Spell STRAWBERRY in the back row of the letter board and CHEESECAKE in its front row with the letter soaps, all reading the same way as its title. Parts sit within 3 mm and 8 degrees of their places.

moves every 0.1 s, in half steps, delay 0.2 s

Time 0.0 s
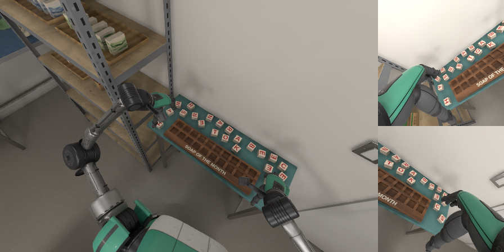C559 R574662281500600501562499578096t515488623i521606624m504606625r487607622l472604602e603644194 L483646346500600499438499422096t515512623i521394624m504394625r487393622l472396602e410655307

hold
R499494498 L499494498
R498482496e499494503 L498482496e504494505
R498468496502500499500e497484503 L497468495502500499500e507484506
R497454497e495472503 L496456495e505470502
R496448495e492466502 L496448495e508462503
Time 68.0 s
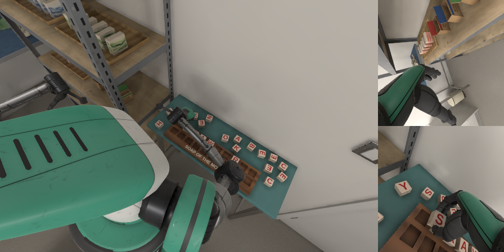C559 R501701377499600500553501585031t515521624i524567626m506568625r490542556l478542551e551675297 L353666377431569479502472404096t515512623i521394624m504394625r487393622l472396602e337616296

R494524503
R501516499500500500500
R501510499
hold
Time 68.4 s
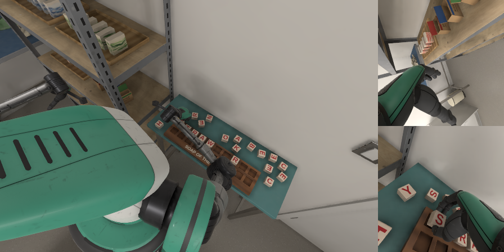C559 R498706380499600500560500580031t515521624i524567626m506568625r490542556l478542551e543677301 L353666377431569479502472404096t515512623i521394624m504394625r487393622l472396602e337616296

hold
hold
R499502501500502500500
R499504501500504500500
R499510501
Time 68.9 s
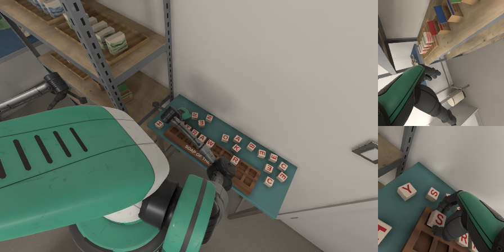C559 R498706380500600500559500580031t515521624i524567626m506568625r490542556l478542551e543677301 L353666377431569478502472404096t515512623i521394624m504394625r487393622l472396602e337616296

R500514500
R500514500
R501512499
R500508500
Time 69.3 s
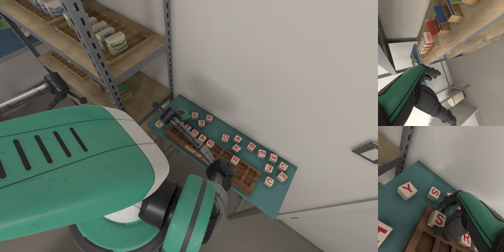C559 R498709380500600500561500579031t515521624i524567626m506568625r490542556l478542551e543678300 L353666377431569478502472404096t515512623i521394624m504394625r487393622l472396602e337616296

hold
R500500500
hold
Rt501512498i499493498m500495498r500501500
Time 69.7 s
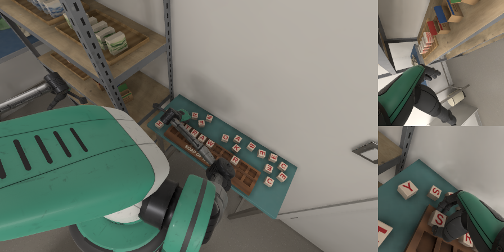C559 R498710380500600500561500579031t515521624i524567626m506568625r490542556l478542551e542678300 L353666377431569479502472404096t515512623i521394624m504394625r487393622l472396602e337616296

Rt500504499i500497499m500498499
R500502500t500499500i500501500m500501500r500499500
Rt500499500i500502500r500499500
R500500500t500499500i500502500m500502500
R500492500t500498500i500503500m500503500
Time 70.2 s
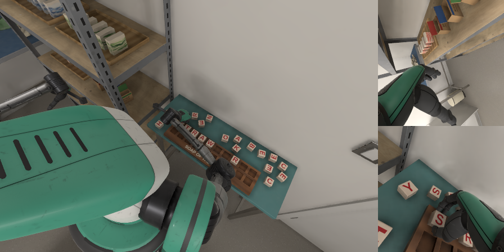C559 R498710380500600500561500579033t515520624i524568626m506568625r490543556l478542551e543678300 L353666377431569479502472404096t515512623i521394624m504394625r487393622l472396602e337616296

R500484500t500495500i500507500m500507500r500500501l500499501
R500472500t500492500i500511500m500510500r500498503
R501468501t500495500r500499506l501498505
R503470514t500498500l501499504
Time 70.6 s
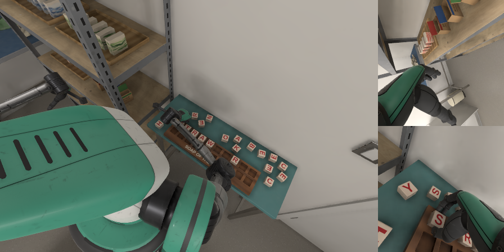C559 R498709380500600500561500579037t515518624i524571626m506571625r490542556l478542551e542678300 L353666377431569479502472404096t515512623i521394624m504394625r487393622l472396602e337616296

R505478530500498500500r500500503l501498504e498480520
R510488551500496500500r500500502l501498503
R515496566500496500500r500500502
R516500573500496500500r500500502l500500502
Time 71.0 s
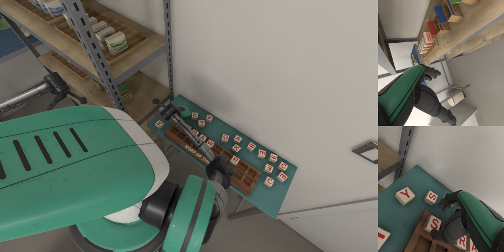C559 R498703383500600500560500580053t515513625i524581626m506580625r490540562l479540555e542676303 L353666377431569479502472404096t515512623i521394624m504394625r487393622l472396602e337616296

R515500569500494500500r500500502
R511510552r500500502
R508522535503498500500l500501501
R503526517
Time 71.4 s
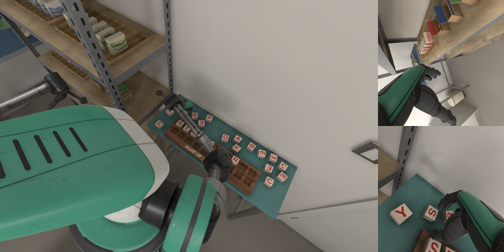C559 R501703396500600499558501582053t515513625i524581626m506580625r490540564l479538558e539671309 L353666377431569479502472404096t515512623i521394624m504394625r487393622l472396602e337616296

R503522506
R500514500
R500508500
R500504500
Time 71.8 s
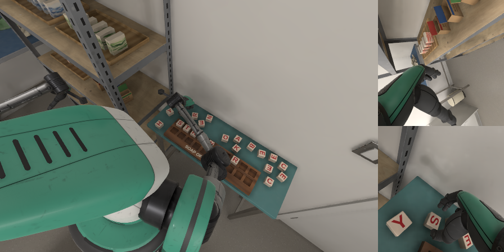C559 R502708401500600500557500582053t515513625i524581626m506580625r490540566l478539559e537671310 L353666377431569479502472404096t515512623i521394624m504394625r487393622l472396602e337616296

hold
hold
hold
R499514499t500505500i500495500m500495500
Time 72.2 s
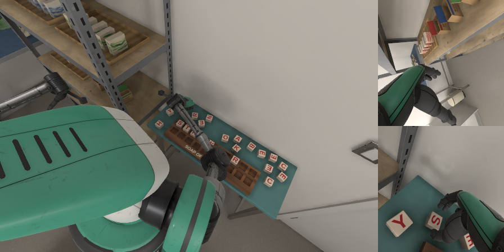C559 R502709401500600500557500582053t515513625i524581626m506580625r490540566l478539559e537671310 L353666377431569479502472404096t515512623i521394624m504394625r487393622l472396602e337616296

R499528499
R499526499t500505500i500494500m500495500
R500510500t500505500i500494500m500495500
Rt500504500i500494500m500495500
Rt500504500i500493500m500495500
